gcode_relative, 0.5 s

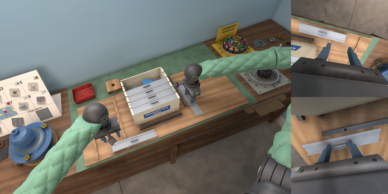R 552 -484 28, 0 0 -100, 88 -47 0, 54. L 672 -14 151, 0 0 -100, 49 87 0, 54. Base. Camera 289 65 879, 45 -38 -81, -75 -65 -11

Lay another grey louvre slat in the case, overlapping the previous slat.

T1 G91 G1 X0.4 Y0.1 Z-1.7 A0.0 B0.0 C0.0 S30.5
